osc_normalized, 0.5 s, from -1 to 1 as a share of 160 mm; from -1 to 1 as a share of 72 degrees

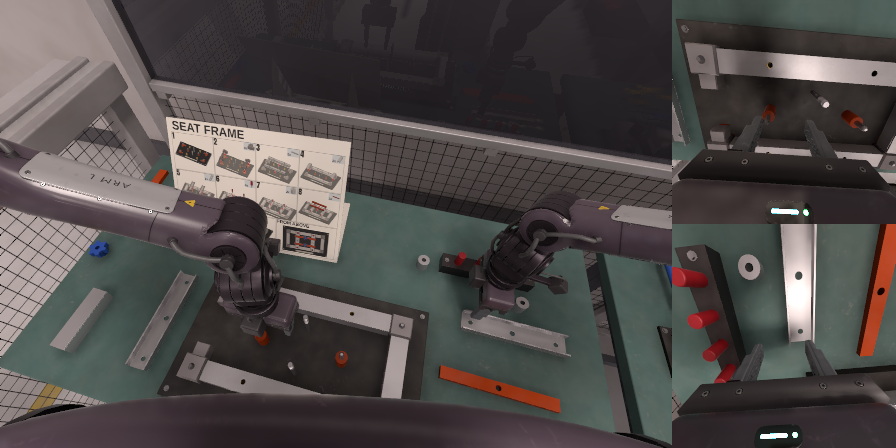R 400 -290 42, 0 0 -100, -97 22 0, 60. L 312 134 98, 0 1 -100, -22 -97 -1, 60. Base. Head 3 56. Camera 127 2 713, 56 3 -83, 4 -100 0

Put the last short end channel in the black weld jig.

[-0.001, 0.002, 0.001, 0.000, 0.000, 0.000, -0.08, 0.198, 0.724, -0.043, -0.001, 0.000, -0.004, -0.10, 0.000, 0.000, 0.000, 0.000, 0.000]
